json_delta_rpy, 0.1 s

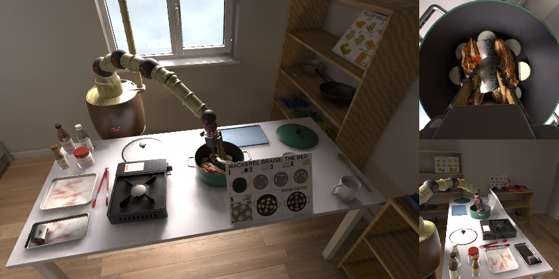R 660 630 75, 21 18 -96, 67 -74 1, 38. Base. Camera 1598 398 1022, -76 14 -63, 19 98 -1

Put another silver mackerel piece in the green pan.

{"arm": {"grip": 0.47}}
